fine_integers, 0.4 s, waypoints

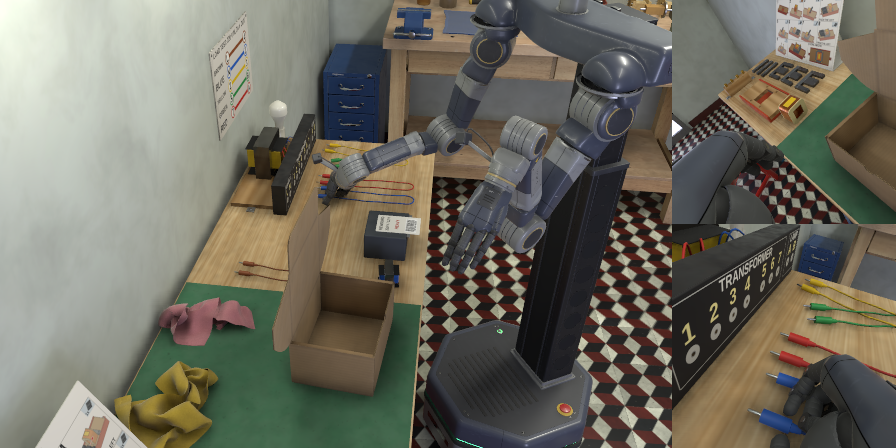R 475 -403 -4, 37 -21 -91, -49 -87 0, 9, tips 18 30 106, 18 64 107, 6 44 74, -10 40 66, -22 39 60. L 447 303 306, 13 -17 -98, -78 -63 0, 96, tips 15 12 123, 21 -106 124, 4 -106 125, -13 -107 122, -28 -104 102. Base. Camera 1038 1193 1089, -29 -77 -57, -93 36 -1
47547,-40255,-412,28629,-7545,6386,893,1806,2993,10588,1791,6401,10742,628,4370,7427,-1004,4017,6595,-2163,3890,5968,44723,30301,30555,27346,-13049,2987,9600,1502,1199,12308,2111,-10566,12424,401,-10619,12530,-1256,-10690,12154,-2816,-10436,10223,0,0,0

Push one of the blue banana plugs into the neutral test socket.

47467,-40196,-640,28662,-7573,6324,189,1706,3493,10687,1791,6002,10842,675,4340,7396,-945,4029,6610,-2099,3892,6030,44775,30282,30536,27356,-13057,2981,9600,1501,1199,12308,2112,-10565,12424,401,-10619,12530,-1257,-10691,12154,-2817,-10436,10223,-15,1,0
